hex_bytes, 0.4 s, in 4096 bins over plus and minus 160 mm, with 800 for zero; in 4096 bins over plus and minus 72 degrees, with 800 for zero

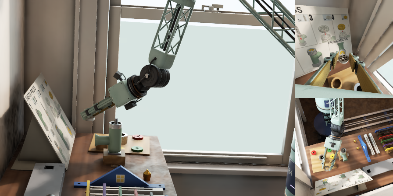R -191 537 1891, -71 57 41, 50 1 87, 46. Camera 674, 2 24 97, 100 -7 0

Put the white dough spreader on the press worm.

75D63B3B38267F57E5CBD
